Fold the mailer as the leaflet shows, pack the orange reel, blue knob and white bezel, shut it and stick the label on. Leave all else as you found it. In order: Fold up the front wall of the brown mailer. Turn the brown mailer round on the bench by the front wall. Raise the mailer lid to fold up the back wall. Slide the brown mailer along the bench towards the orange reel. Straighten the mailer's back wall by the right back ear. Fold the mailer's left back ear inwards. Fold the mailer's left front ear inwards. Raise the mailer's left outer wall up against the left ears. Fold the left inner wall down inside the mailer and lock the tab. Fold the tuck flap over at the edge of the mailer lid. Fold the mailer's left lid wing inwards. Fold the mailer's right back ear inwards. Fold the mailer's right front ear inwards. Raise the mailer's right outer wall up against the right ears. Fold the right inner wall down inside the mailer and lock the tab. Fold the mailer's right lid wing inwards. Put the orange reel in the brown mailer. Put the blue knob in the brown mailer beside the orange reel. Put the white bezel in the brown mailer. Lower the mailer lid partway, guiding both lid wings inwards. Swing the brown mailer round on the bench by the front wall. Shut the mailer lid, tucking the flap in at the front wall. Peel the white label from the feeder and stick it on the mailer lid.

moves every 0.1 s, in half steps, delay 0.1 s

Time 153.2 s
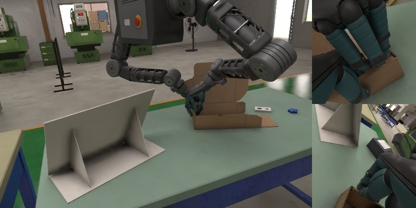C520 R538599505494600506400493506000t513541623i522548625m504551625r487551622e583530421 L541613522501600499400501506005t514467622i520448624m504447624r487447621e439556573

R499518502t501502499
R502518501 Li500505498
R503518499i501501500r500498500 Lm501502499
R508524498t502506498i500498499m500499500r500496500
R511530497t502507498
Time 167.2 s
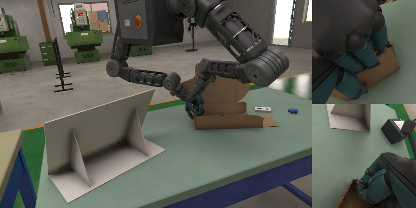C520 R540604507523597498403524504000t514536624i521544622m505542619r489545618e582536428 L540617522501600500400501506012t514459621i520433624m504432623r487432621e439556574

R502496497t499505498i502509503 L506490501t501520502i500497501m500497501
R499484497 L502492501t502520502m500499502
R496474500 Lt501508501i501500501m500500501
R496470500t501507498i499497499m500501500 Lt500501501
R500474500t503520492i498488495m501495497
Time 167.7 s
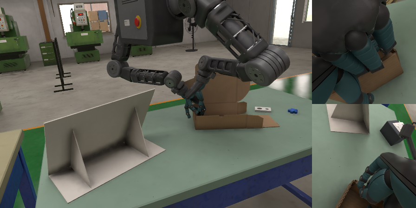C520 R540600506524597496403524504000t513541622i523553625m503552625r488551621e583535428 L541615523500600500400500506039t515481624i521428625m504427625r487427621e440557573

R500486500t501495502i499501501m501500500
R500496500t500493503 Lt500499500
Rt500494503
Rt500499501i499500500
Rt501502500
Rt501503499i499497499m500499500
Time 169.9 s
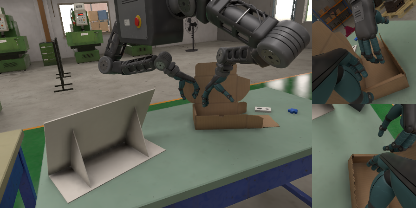C520 R563592499525594478430533564096t514474616i522619617m504619618r487620613e584517409 L535589523509600498401509492037t515479625i521428626m504428625r487427621e426550571

R540498515512556496500t501501500 L453452518487456471500e432444507
R541498518514556497500 L466462521485458467500e448452512
R538500519515554498500 L475472522484460464500e463464517
R539502521515554498500 L483482525484464464500
R539504524518554497500 L489488526483464463500
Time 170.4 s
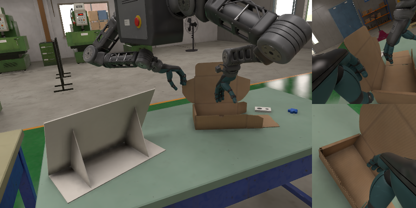C520 R574591502516596477473527592096t515475616i521618617m504619618r487620613e582513405 L523574528537593495417530454037t515479625i521428626m504428625r487427621e410537573

R542504528520554498500 L495492527482466461500
R542508528519554500500 L498494527483468459500
R544512532520554498500 L499496528481470458500
R544520536518554497500 L501500529481470458500
R540528539517554496500 L506502529482472456500
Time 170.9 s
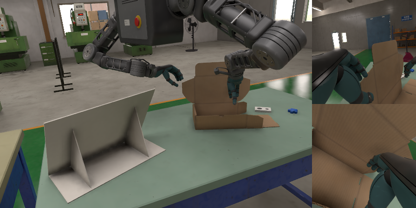C520 R585593510507599488526510596096t515475616i521619617m504619618r487620613e578518405 L522570536571571499453545424037t515479625i521428626m504428625r487427621e409535577

R532546532512548496500 L514502527483474455500
R518568520508538495500 L526502526483476455500
R508582510502524497500e464552527 L547504519487482457500
R501586503 L572506516492488460500
R503578499 L568506511496494469500
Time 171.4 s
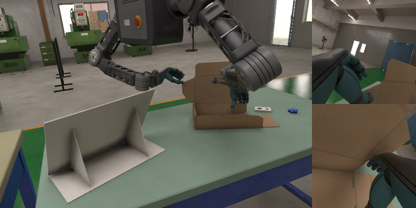C520 R592608518506600494561501580096t515475616i521619617m504619618r487620613e568534412 L529569543592537508490545411037t515479625i521428626m504428625r487427621e417543575

R501568498 L537502504
R497554498
R495540497
R497528493499500502500
R494530487495500504500
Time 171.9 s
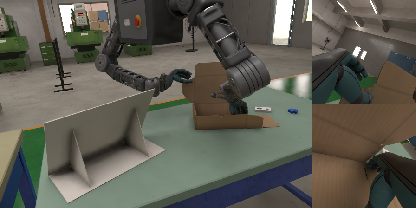C520 R592623517507600495561500579096t515475616i521618617m504619617r487620613e564540416 L538570544596524510498544410037t515479625i521428626m504428625r487427621e425549573

R491534488492502505500
Ri500500499
Ri500499500m500500503
R494532487491500506500
Rt501503501i500498501m500502500
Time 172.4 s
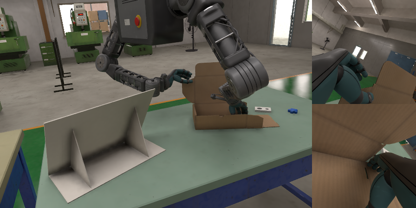C520 R592624517508600495561499579096t514474615i521619615m504620615r487620613e563541416 L538570544596525510498544410037t515479625i521428626m504428625r487427621e425549573

Rt501507503i500496502m500501500
Rt501509504i500495503m500500501
Rt501511505i500493503
Rt501512505i500492504m501498502 L496498502
hold
Rt501512505i500491504 L497498501
Rt501513506
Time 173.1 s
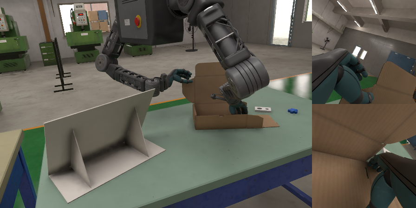C520 R591624517507600495561500579096t514476615i520620615m503621614r487620613e563540416 L538569544596525510498544410037t515479625i521428626m504428625r487427621e425549573

hold
L503500499503502499500
L533498497510506499500
L562494494519510500500
L558494501531510503500
L531494507539510505500
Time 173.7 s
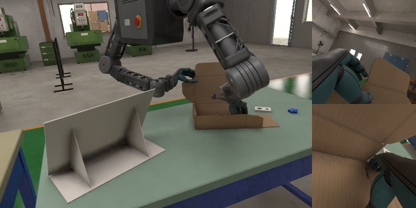C520 R592624517507600495561500579096t514476616i521620615m503621614r487620613e563540416 L547569543597523508494552415037t515479625i521428626m504428625r487427621e429551573

L510496513544510506500
L504496517545510504500
L504496517545510504500
L504494517546510505500
L505498519546512505500
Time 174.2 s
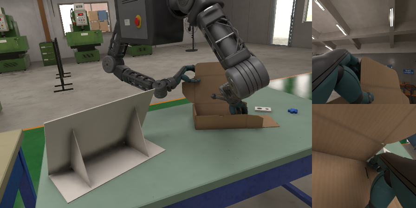C520 R592624517507600495561500579096t514476616i520620615m503621614r487620613e563540416 L550568546597524509486579440037t515479625i521428626m504428625r487427621e432552582

L505500522544512506500
L506502525542514507500t496497499
L508504526542514507500t492496499e496482549
L505504522529508506500
L503502511512502503500
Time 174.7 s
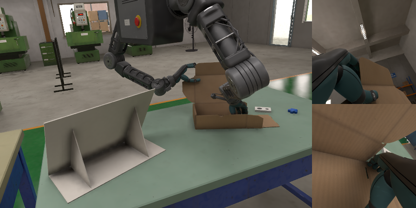C520 R592624517507600495561500579096t514476616i520620615m503621614r487620613e563541416 L551568552596526507476595479037t525479624i520428626m504428625r487427621e432548595

Lt487498499
Lt485498499i501500499
L501502506508500502500t486495499i501506499m500505500r500504500
L501508510523504505500t489496500i501505500
L502514515538510507500i501504500m500505500r500504500
L503518518547514508500t489496500i501505500m500504500r500504500
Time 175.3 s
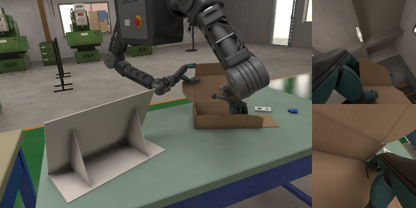C520 R592624517506600494561500579096t515477616i520621615m503621614r487620613e563541417 L551568552596527507475596486034t526478624i520429625m504431625r487430621e432547598

L502520515549514509500t489496500i501506500r500504500
L501518510550514507500t488497500i502501500
L501512503551516505500t487500500i502502499r500503500
L502508501551516505500t488493498i502508498m500503499r500505500
L500508500551518505500t491483495i501514497m500506498
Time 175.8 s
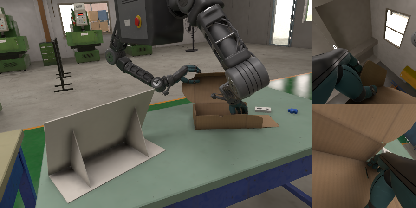C520 R592624517507600495561500579096t515477616i520620615m503621614r487620613e563541417 L551571554595529508470592527022t527470624i519431625m504435625r487435621e432542607

L498508496549518504500t493483493i501514496m500506497
L496508495545516504500t495493497i501509497m500503499e500482523
L494508494528512503500t496500500i501508498m500502500r500503500
Rt500513505 Lt494504502i501506499m500500501
L494508501503504502500t494507502i501504499m500499501
